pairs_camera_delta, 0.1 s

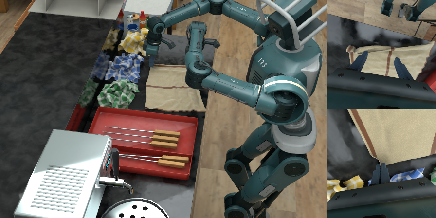R -55 -207 2225, -10 73 68, -15 66 -73, 2. L 135 -168 2107, -2 74 67, -15 66 -74, 75. Base. Camera 1359, 1 -74 -67

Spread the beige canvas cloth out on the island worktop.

R: position x=-1 y=+3 z=-4 grip=+2 | L: position x=+0 y=+0 z=+0 | base forward=-1 left=-3 turn_left=+0.0
